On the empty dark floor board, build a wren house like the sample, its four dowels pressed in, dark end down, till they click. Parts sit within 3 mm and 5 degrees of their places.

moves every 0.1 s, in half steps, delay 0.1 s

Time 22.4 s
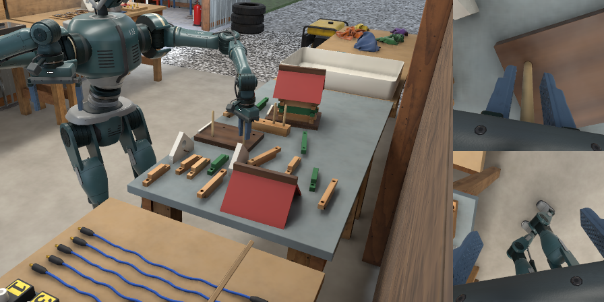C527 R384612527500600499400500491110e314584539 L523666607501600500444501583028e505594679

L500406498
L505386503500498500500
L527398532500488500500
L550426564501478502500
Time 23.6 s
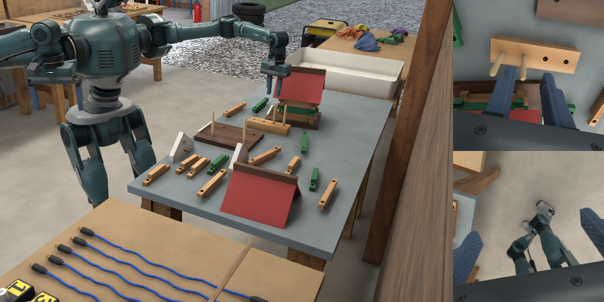C527 R384612527500600499400500491110e314584539 L553637646500600499412501547028e504584704

L505534505
L500514500
hold
hold
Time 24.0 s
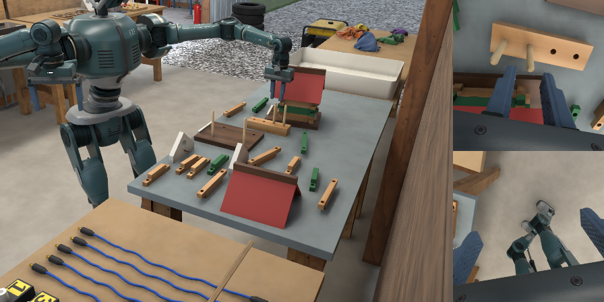C527 R384612527500600499400500491110e314584539 L555643650500600499410501544028e504587705

L498528500
L498558500
L500580502
L500586500e502524492
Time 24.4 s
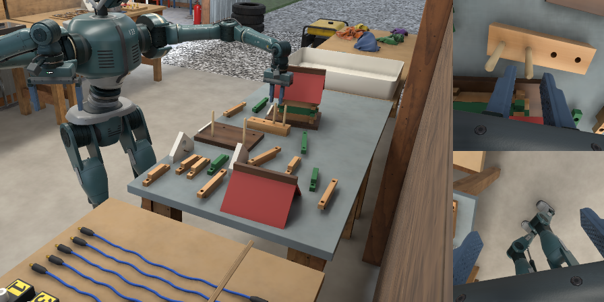C527 R384612527500600499400500491110e314584539 L555651650500600500410501544028e504590705

L498582500
L498566500
L498538501500498498500
hold
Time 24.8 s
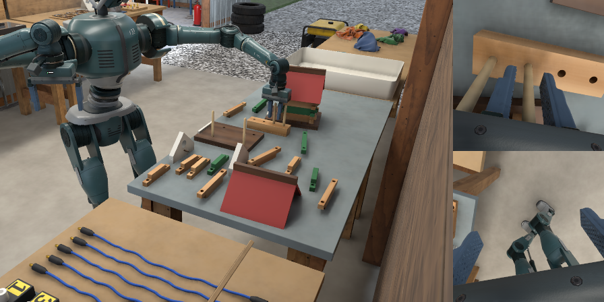C527 R384612527500600499400500491110e314584539 L555666650500600500410500544028e505594703

L500500500
L500500500498500500472
L500500500
hold
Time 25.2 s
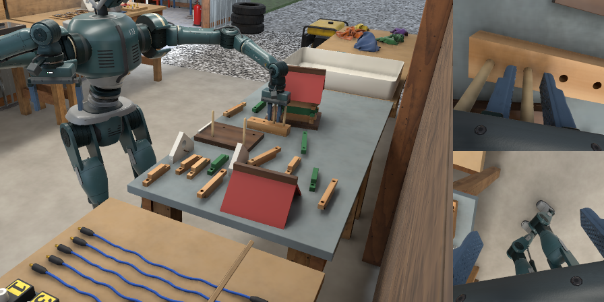C527 R384612527500600499400500491110e314584539 L555667650501600499410502543023e504595704

hold
hold
hold
hold
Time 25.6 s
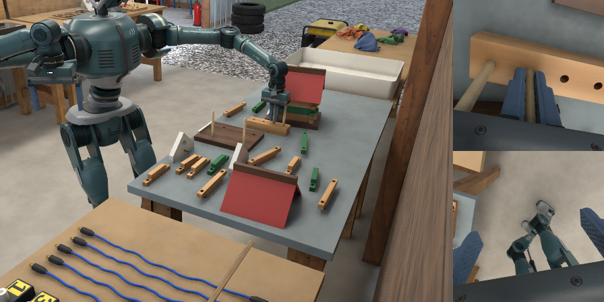C527 R384612527500600499400500491110e313584539 L555667650501600499410502543009e504594704

hold
L500476500
L500450500
L497418497
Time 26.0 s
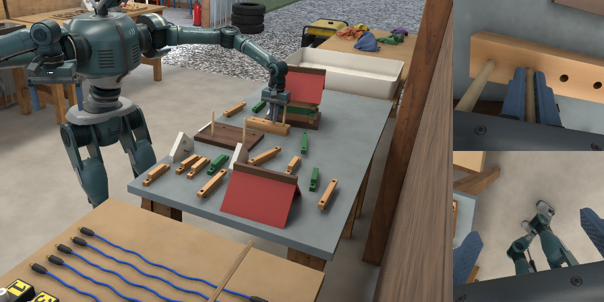C527 R384612527500600499400500491110e314584539 L555664650501600499410502543009e504593705

L486406497
L446434494
L404476490
L381502488
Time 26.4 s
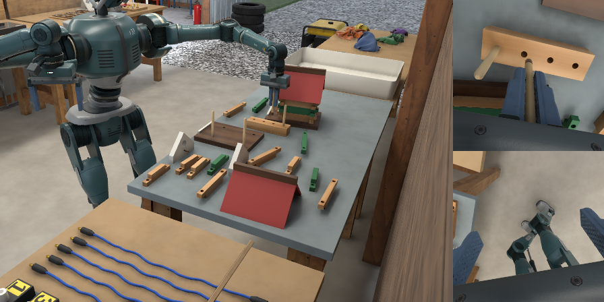C527 R384612527500600499400500491110e314584539 L550649649502600499410502543009e503588709

L377510487501500502500e486494540
L375514487
L375514487
L381520488
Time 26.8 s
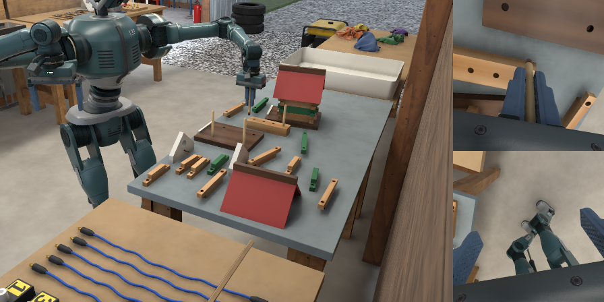C527 R384612527500600499400500491110e314585539 L521650646502600500410502543009e500588719

L393528489
L430540492
L468544496
L492532500
